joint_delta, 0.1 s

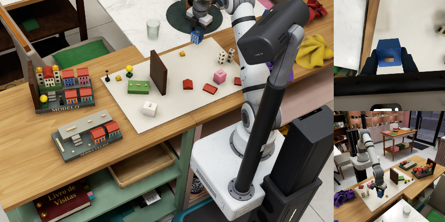R joints 14 47 81 0 52 55, 676 -156 105, 1 0 -100, -93 -36 -1, 41. Torso joints 530. Base. Camera -591 812 1437, 54 -36 -76, -50 -86 5

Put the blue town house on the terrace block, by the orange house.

R479449513497543493490 B500500500
